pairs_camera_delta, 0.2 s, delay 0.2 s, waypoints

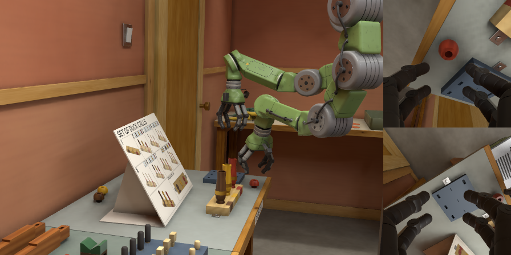R 159 -5 1886, -3 99 15, 70 13 -70, 46, tips 18 -31 147, 18 31 147, -18 31 146, -18 -31 147. L 227 147 1747, -12 86 50, -97 1 -25, 48, tips 19 32 147, 18 -32 147, -18 -31 146, -18 31 146. Base. Camera 1301, 3 -99 -15

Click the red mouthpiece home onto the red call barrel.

R: position x=+0 y=+0 z=+0 rotation rx=+0.1 ry=+0.0 rz=-0.1 grip=+1 thumb thumb_x=+0 thumb_y=+0 thumb_z=+0 index index_x=+0 index_y=+1 index_z=+0 middle middle_x=+0 middle_y=+0 middle_z=+0 ring ring_x=+0 ring_y=+0 ring_z=+0 | L: position x=-1 y=+7 z=+0 rotation rx=+0.2 ry=-0.2 rz=-0.1 grip=-3 thumb thumb_x=+0 thumb_y=-2 thumb_z=-1 index index_x=+0 index_y=+3 index_z=-1 middle middle_x=+0 middle_y=+2 middle_z=+0 ring ring_x=+0 ring_y=-2 ring_z=+0 | base forward=+1 left=+0 turn_left=+0.0
